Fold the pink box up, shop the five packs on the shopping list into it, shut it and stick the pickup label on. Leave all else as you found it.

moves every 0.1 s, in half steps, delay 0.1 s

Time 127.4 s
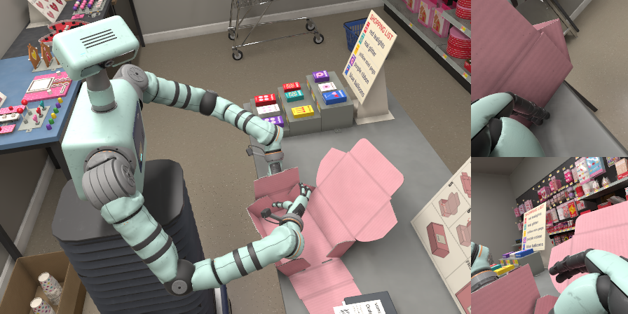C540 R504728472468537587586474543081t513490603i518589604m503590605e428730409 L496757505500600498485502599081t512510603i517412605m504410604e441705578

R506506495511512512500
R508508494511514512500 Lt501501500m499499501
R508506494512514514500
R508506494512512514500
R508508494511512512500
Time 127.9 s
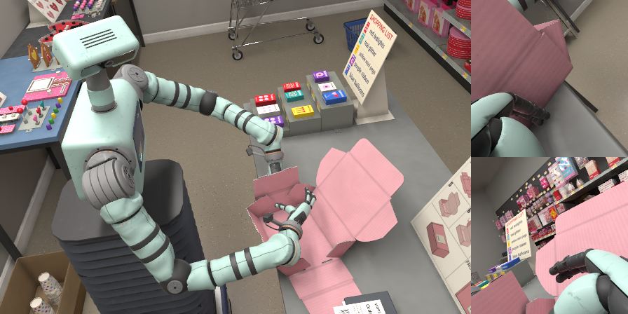C540 R507730471476522595594482528081t513490603i518589604m503590605e425732411 L496757505501600498485502599081t513511603i517412605m504411605e441706578

R509508495511514512500
R509506495512514514500
R506508495511512512500
R504512495510510511500 L499508498
R504518498508508511500
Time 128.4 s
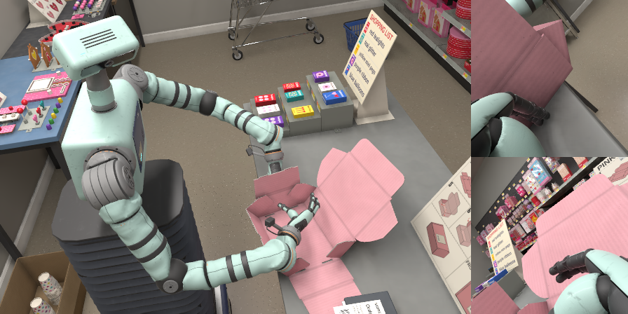C540 R510732470485509598598491515081t513490603i518589604m503590605e421734414 L496757505501600498485502599081t513511603i517412605m504410605e441706578

R500530500 Lt500499500
R506502499500500500500 L506502499500500500500
hold
Lm502499500
Lt499500500
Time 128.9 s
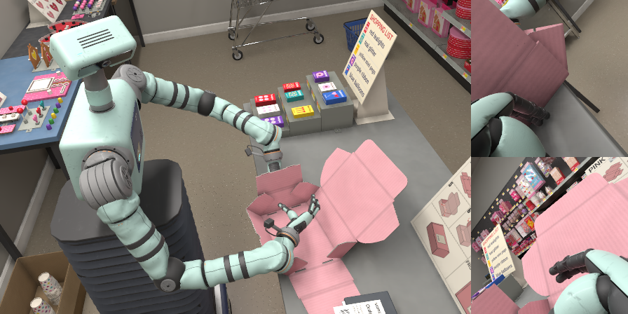C540 R510732469488506599599492512081t513490603i518589604m503590605e421734415 L495757505502600497484504599081t513511603i517412605m502410606e441706578

hold
R505500497 Lt498500500
R501494497 Lm501500500
R497488499500500500500
R501500497500500500500 Lm499501500
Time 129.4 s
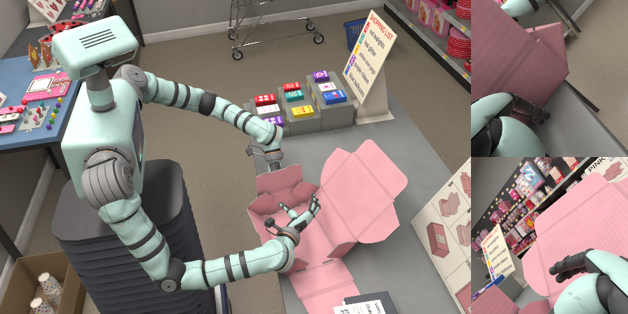C540 R510731469488506599599493512081t513490603i518589604m503590605e421735415 L496757505501600497485503599081t513511603i517412605m505410605e441706578

R501504497 L497500499
hold
Lt499499500m499501500
Lm499501500
hold
R500486500 L497494506t500500499
